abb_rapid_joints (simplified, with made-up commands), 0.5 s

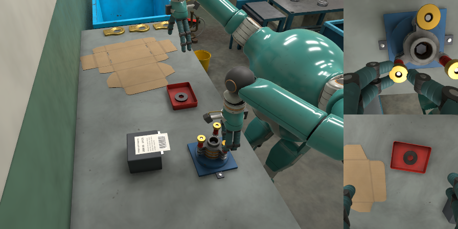R joints 150 87 -85 107 126 -109 -33, 399 -258 272, 0 0 -100, 0 100 0, 126, tips 0 -75 146, 12 74 147, -12 74 147. L joints 125 72 -75 118 -70 93 -34, 426 155 120, 0 1 -100, -32 -95 -1, 15, tips 0 16 144, 12 -17 146, -12 -16 146. Torso joints 386. Base. Camera 778 529 715, -29 -66 -70, -91 42 -1
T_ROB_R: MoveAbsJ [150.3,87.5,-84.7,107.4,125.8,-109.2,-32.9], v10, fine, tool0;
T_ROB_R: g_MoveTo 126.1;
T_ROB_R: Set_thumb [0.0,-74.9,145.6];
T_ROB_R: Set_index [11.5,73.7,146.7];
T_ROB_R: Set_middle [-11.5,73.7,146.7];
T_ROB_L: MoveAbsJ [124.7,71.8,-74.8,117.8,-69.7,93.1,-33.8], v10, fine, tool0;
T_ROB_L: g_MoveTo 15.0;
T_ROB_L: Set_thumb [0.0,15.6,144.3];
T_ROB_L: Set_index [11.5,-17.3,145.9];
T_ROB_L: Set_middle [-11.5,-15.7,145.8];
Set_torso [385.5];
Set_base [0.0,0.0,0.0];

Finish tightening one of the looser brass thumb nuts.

T_ROB_R: MoveAbsJ [150.2,87.6,-84.7,107.4,125.7,-109.2,-33.0], v10, fine, tool0;
T_ROB_L: MoveAbsJ [120.7,71.2,-69.5,118.3,-71.0,95.1,-83.7], v50, fine, tool0;
T_ROB_L: g_MoveTo 0.2;
T_ROB_L: Set_thumb [0.0,-18.0,123.6];
T_ROB_L: Set_index [11.5,10.8,132.9];
T_ROB_L: Set_middle [-11.5,11.2,132.8];
Set_base [0.1,0.0,0.0];
